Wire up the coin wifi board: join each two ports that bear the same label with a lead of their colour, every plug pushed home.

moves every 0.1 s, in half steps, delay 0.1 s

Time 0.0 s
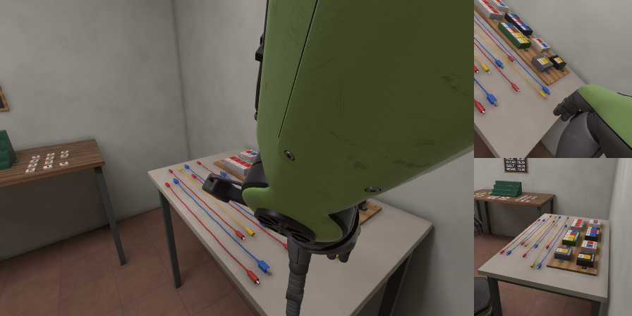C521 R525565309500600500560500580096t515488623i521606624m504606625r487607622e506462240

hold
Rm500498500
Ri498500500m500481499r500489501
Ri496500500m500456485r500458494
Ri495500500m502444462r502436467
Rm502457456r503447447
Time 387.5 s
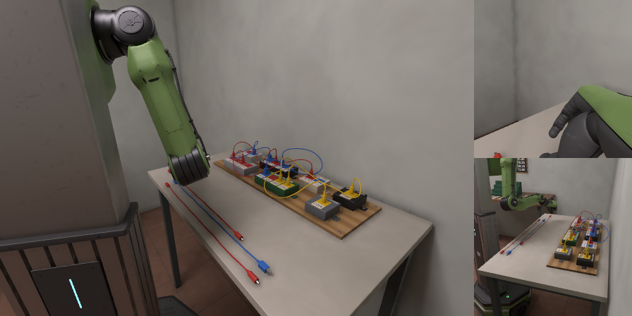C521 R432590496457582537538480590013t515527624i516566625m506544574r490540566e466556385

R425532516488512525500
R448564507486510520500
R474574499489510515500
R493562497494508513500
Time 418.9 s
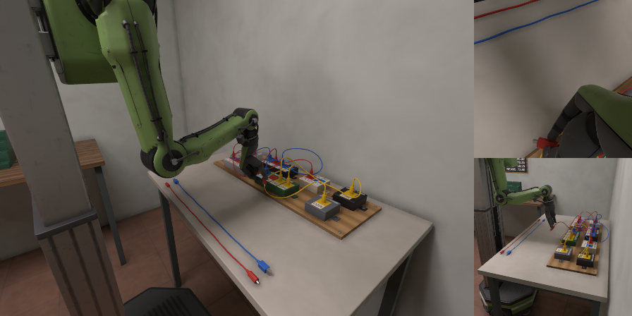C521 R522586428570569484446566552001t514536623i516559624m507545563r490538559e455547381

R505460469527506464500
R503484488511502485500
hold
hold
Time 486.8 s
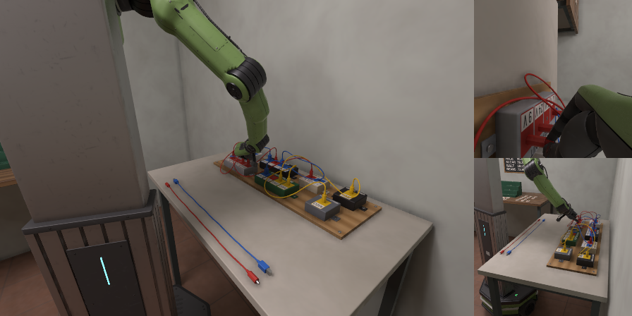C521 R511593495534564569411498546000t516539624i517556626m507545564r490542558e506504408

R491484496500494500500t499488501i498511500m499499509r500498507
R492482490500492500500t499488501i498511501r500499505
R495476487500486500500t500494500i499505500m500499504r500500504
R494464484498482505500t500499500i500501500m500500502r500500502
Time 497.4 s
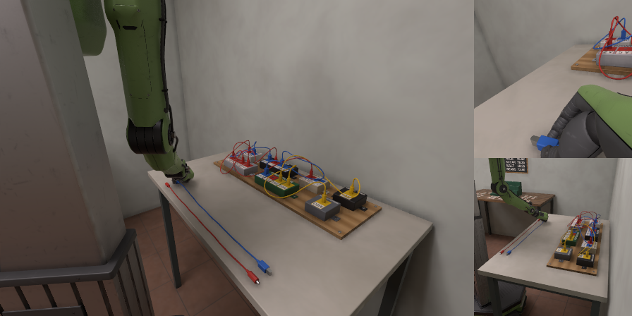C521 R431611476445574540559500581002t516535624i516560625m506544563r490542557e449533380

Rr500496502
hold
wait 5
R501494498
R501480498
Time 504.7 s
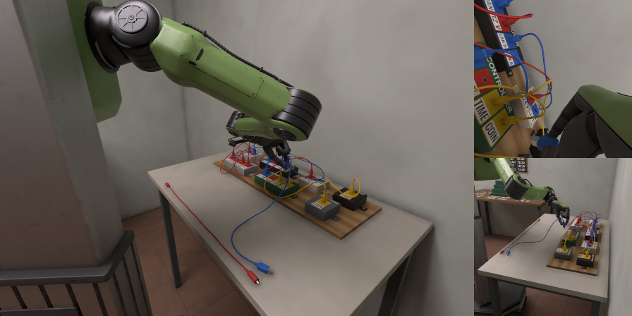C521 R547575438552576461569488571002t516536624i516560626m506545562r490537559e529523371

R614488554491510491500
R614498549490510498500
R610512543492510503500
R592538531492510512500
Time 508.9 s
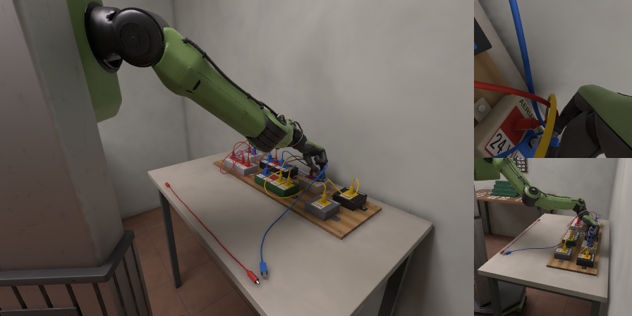C521 R581594453532582452583500556002t513536623i516560626m506545562r490537559e519536395

R502502496
R502502495500502500500
R502500495
R502500496
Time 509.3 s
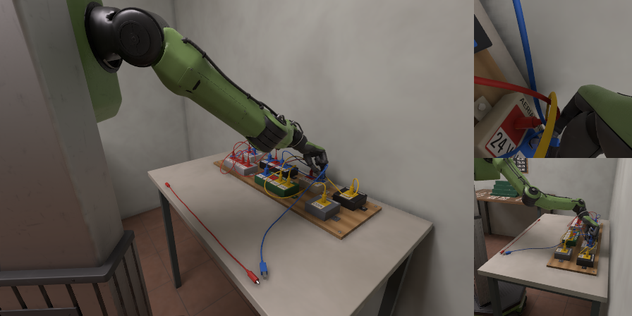C521 R581594452531582452584500555002t513536623i516560626m506545562r490537559e519536395

R502502496
R501504498500498500500
R500506500
R497508501500496500500
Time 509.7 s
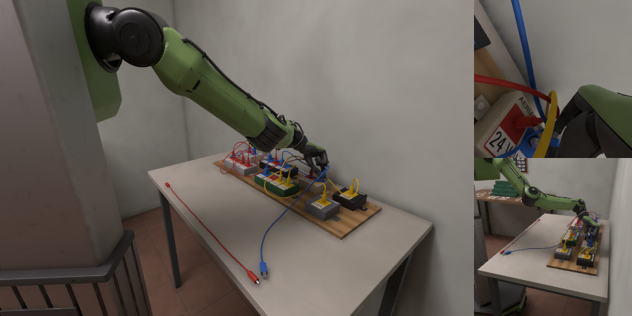C521 R581594452532582452583500555002t513536623i516560626m506545562r490537559e519536395

hold
R500506500
hold
hold
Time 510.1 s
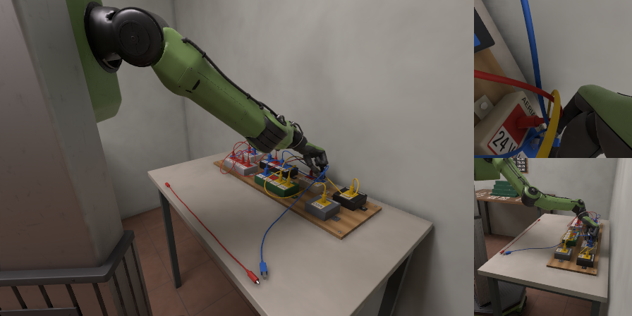C521 R581595452533582453582500557002t513536623i516560626m506545562r490537559e519536394

R498510499500496500500
R496516498500494500500
R495520496499494502500
R495524496499494502500
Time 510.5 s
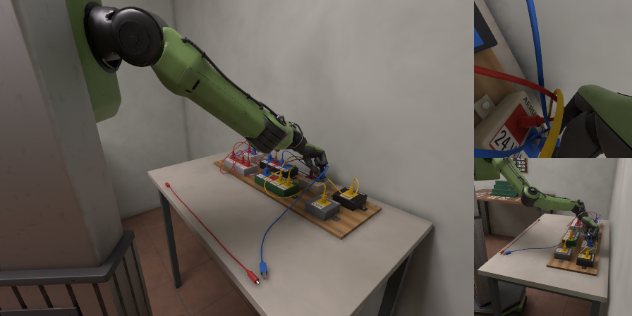C521 R581595452534582454581500558001t512537623i516560626m506545562r490537559e519537393

hold
hold
hold
R496522498
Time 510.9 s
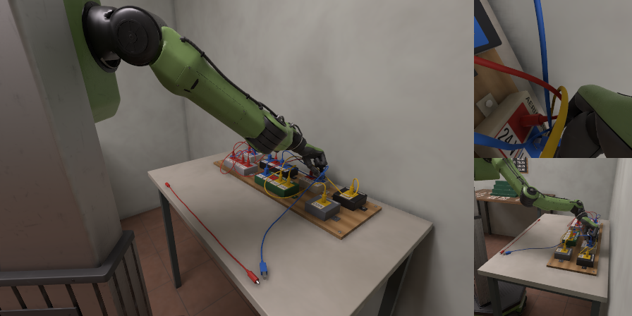C521 R581596452535582455580499560001t512538622i515561626m506545562r490537559e519537393

R494522499498498504500
R493522501498496504500
R494520499
R495518498499498502500
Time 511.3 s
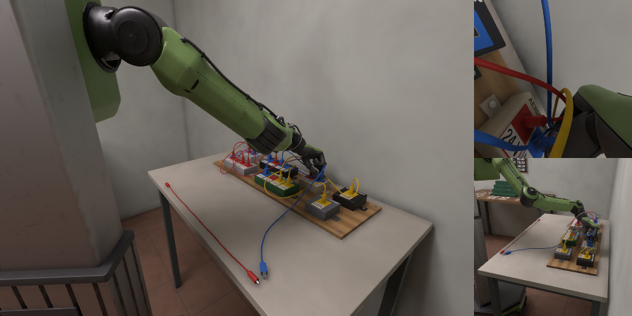C521 R580596453536582455579500561001t512538622i515562626m506545562r490537559e519537393

hold
hold
hold
hold
R497522497498498504500
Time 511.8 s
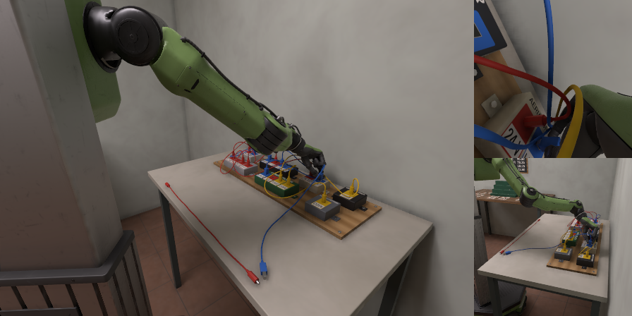C521 R580596453536582455579499562001t513538622i515562626m506545562r490537559e519537392

R495526496498496504500
R494528493
R494530493498496504500
R496530494
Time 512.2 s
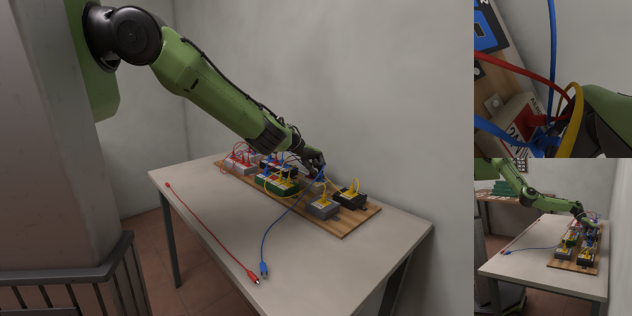C521 R580597453537582456577499563000t513538622i515562626m506545562r490537559e519537391

hold
hold
R497530492
R497532492498498504500
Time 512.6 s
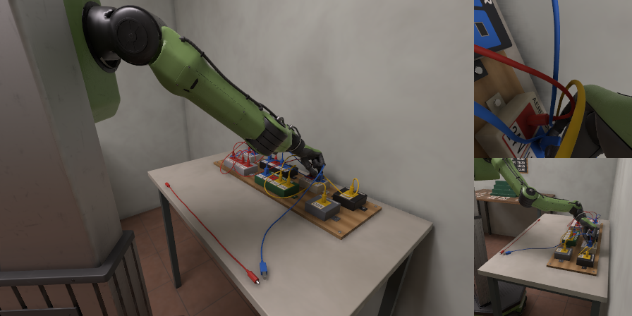C521 R579597453538582456577499564000t512539622i515563626m506545562r490537559e519537391

R495536491
R496538489498498504500
hold
hold
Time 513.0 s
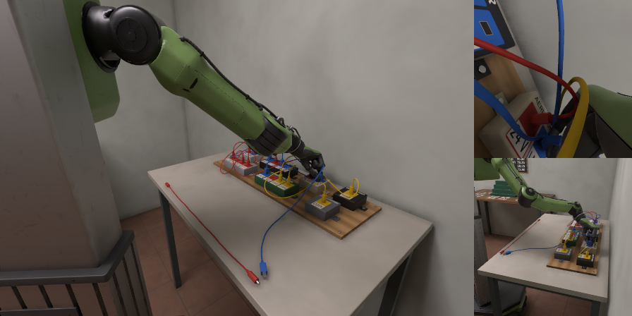C521 R579598453539582458575498566000t512540621i515564626m506545562r490537559e519538390

hold
hold
R497514497499502502500t504485503i501497498m500498512r500503507
R498500499500502500500t504483504i500503499
R500500500t504481503i500503498
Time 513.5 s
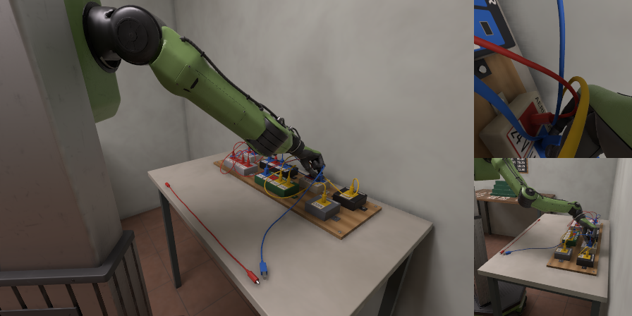C521 R579598453538582458576498565002t514537622i515565626m507543568r490539562e519538390

R497496501t501491502m500500502r500501503
R494490504t499501500m500500501
R495484506500502500500
R494476508500504500500t499504499
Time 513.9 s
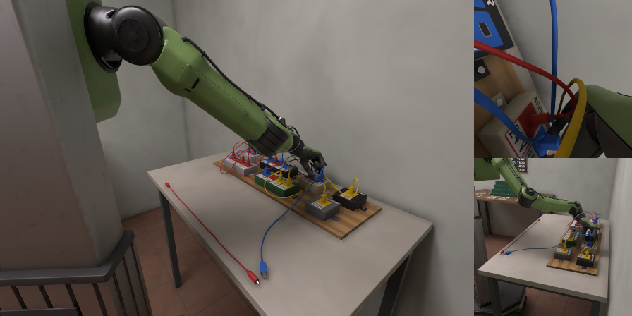C521 R579597453538582457576498565016t516524625i515568624m507543574r490540566e519537389

R493470510499506497500i500499501
R493476506
R497490503i500499501r500500499
hold
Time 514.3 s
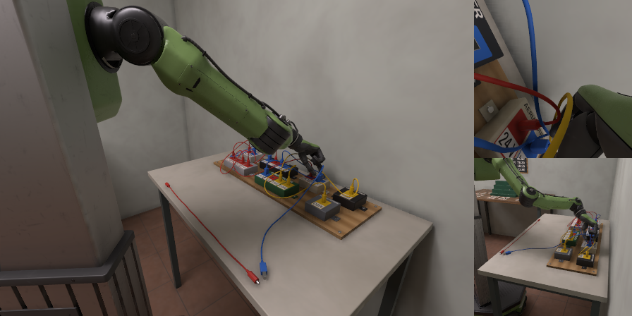C521 R577592454538581456578497563013t515527624i515567625m507543574r490540567e520536390

Ri500499500
hold
hold
R498496499
R498488499e500488500
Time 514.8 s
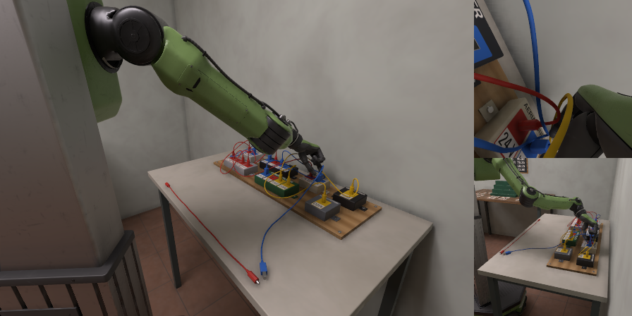C521 R578592454538581456578498563013t515527624i515567626m507543574r490540566e520536390

R500474500e500472500
R500460500e500460500
R500448500e503454499
R498446499e503452499
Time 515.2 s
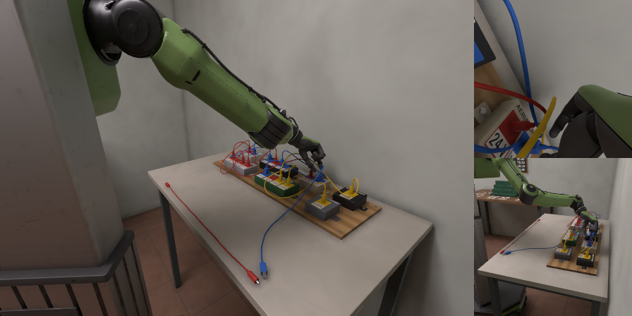C521 R578587454538581456578497563013t515527624i515567626m507543574r490540566e520531390

R501450498e501452498
R501452498e500454500
R501450498e500454500
R498454499e500456500
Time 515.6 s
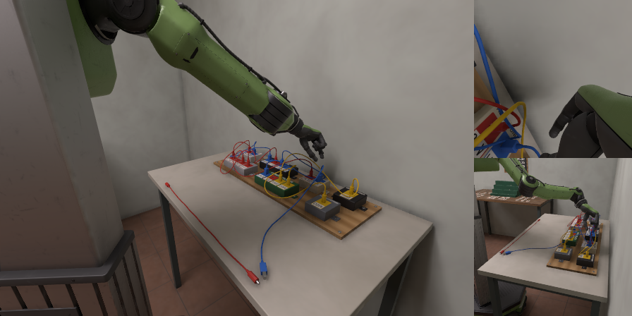C521 R578575454538581456578497562013t515527624i515567626m507543574r490540566e520519390

R498454499e500456500
R500452500e500454500
R500452500e500454500
R501452498e500454500
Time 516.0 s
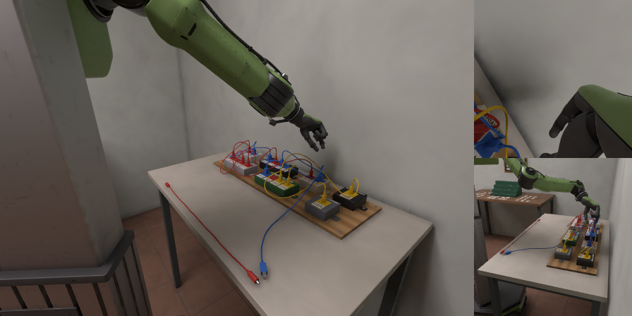C521 R578565454538581456578497562013t515527624i515567626m507543574r490540566e520509390

R499458497e500456500
R500468500e497460501
R500484500e497476501
hold
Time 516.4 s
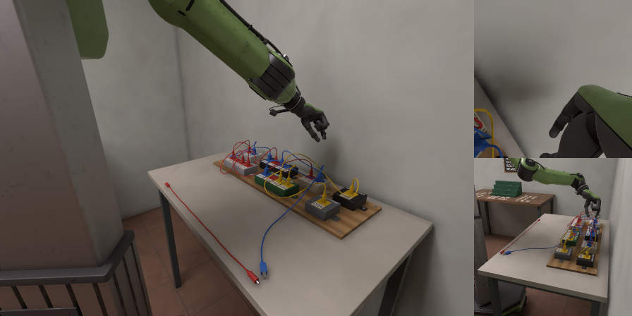C521 R578557454538581456578497563013t515527624i515567626m507543574r490540566e520501390

hold
hold
hold
hold
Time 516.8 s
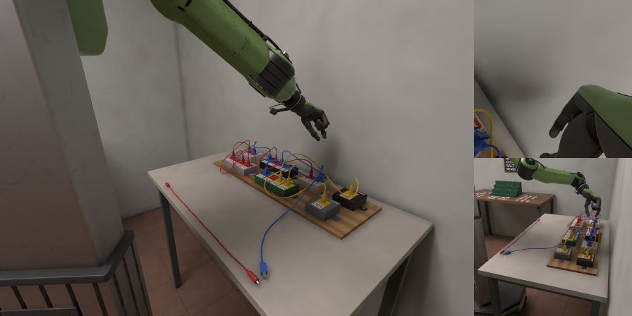C521 R578557454538581456578498563013t515527624i515567626m507543574r490540566e520501390

B501500497
B502500489
B505500478
R501500498 B508500466
B510500455
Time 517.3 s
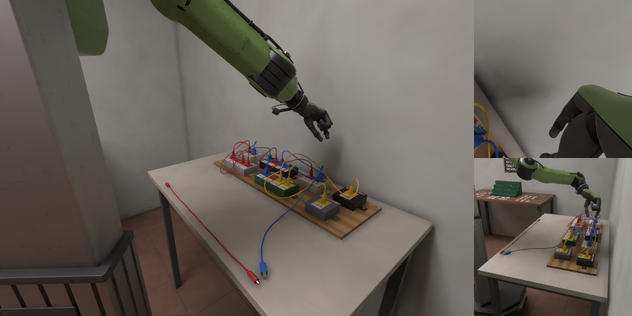C521 R580557450537581455580497560013t515527624i515567626m507543574r490540566e521501388

B512499445
R501500498 B514499437
B516499430
B516499426
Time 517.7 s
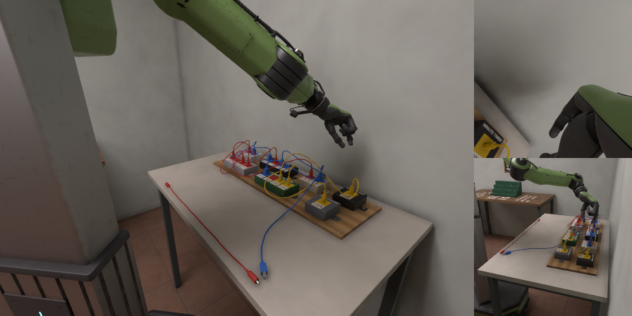C521 R593557428529581449588497547013t515527624i515567626m507543574r490540566e524501376

B517499422
B518499420
B518499420
R500500500500502500500 B518499421
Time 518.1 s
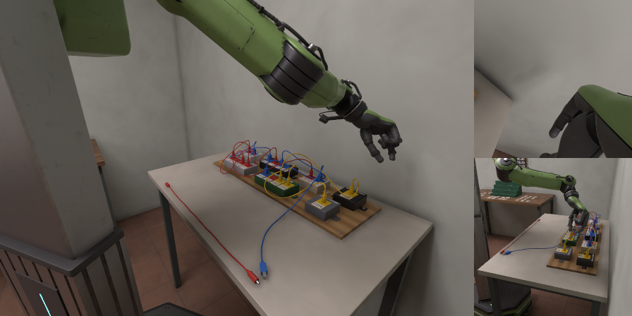C521 R605557388516581444597497523013t515527624i515567626m507543574r490540566e525501353

B517499425
R498498499500500500500 B515499431
B513499438
R498498499 B512499447
